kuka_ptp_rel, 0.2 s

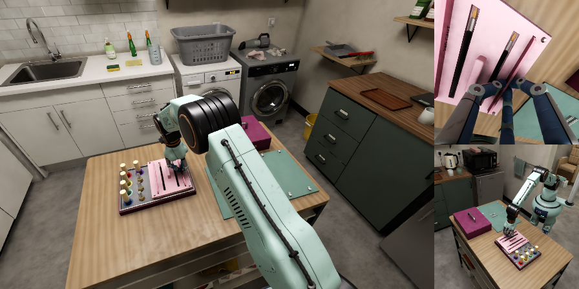R joints 2 52 70 -5 55 108, 618 -44 63, -2 -8 -100, -29 -95 8, 6, tips 0 -9 147, 11 7 147, -9 7 147. Torso joints 313. Base. Head -34 41. Camera 38 162 724, 62 -42 -66, -57 -82 0

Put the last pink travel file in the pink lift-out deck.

GRIP(0.0)
SET_index({index_x -1.8, index_y 2.6, index_z -0.2})
SET_middle({middle_x -5.9, middle_y 1.4, middle_z 1.6})
